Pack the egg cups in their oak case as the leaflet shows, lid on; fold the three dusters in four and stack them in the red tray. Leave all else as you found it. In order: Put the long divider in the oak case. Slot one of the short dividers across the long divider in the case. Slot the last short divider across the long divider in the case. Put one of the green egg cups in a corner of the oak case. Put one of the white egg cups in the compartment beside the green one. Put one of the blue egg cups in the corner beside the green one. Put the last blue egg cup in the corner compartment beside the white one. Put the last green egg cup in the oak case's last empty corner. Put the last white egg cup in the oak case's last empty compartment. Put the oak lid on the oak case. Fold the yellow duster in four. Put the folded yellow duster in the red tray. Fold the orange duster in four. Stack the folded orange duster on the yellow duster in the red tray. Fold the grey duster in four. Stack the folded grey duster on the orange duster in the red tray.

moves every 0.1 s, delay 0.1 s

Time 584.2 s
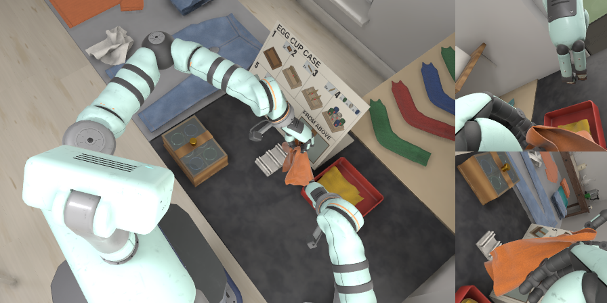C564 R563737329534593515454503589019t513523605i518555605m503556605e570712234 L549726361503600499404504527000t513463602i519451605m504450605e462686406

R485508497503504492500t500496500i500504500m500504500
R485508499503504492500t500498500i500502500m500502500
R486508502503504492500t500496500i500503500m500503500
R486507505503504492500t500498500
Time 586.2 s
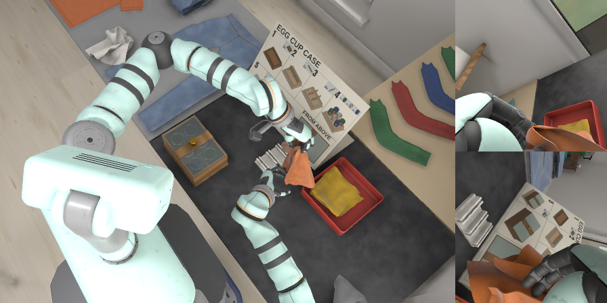C564 R548759349577562517479500598037t512514605i518564606m503564605e551738254 L549726361504600499404504527000t513463602i519451605m504450605e462686406

R513509501
R509505501
R504502500
hold
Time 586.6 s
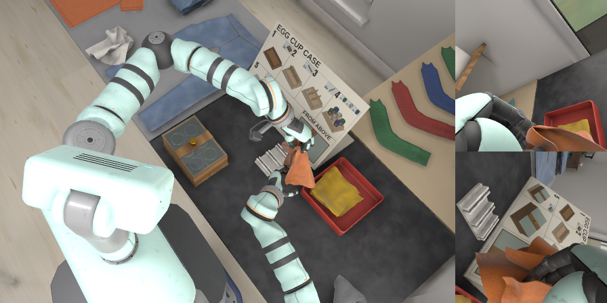C564 R552763350577562517479500598037t512514605i518564606m503564605e553737253 L549726361504600499404504527000t513463602i519451605m504450605e462686406

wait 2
Rt501503500i500498500
R500499499t501508499i500495499m500498500
R501500499t500505500i500495500m500495500
Rt500504500i500497500m500498500
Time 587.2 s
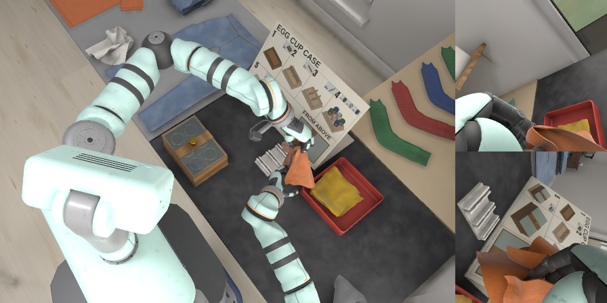C564 R552763350577562517479500598034t513517604i518562605m503564605e553737253 L549726361504600499404504527000t513463602i519451605m504450605e462686406

R500499500t500500501m500499500
R500499500t500503500i500495500m500495500
Rt500504500m500495500
Rt500505500i500495500m500495500
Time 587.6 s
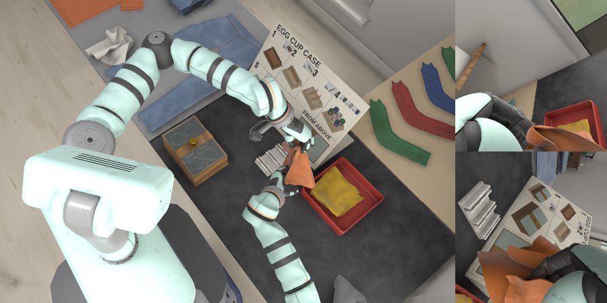C564 R553763350577562517479500598027t513520605i518558605m503560605e553737253 L549726361504600499404504527000t513463602i519451605m504450605e462686406

Rt500502500i500499500m500499500
Rt500507498i500495499m500498499
Rt500502500i500498500m500499500
Rt500506499i500496499m500498500
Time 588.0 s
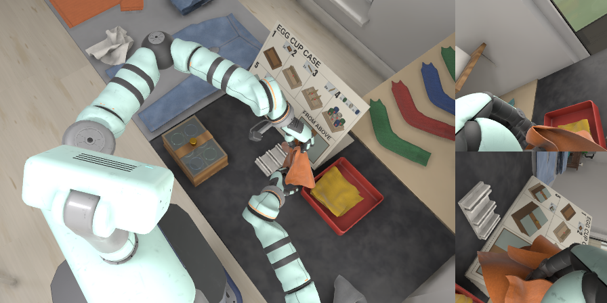C564 R553763350577562517479500598017t513525604i518554605m503556605e553737253 L549726361504600499404504527000t513463602i519451605m504450605e462686406

Rt500499501i500499501
Rt500499500i500499500m501500500
Rt500506498i500496498m500498499
Rt500501500i500497500m500498500
Rt500502501m500496501
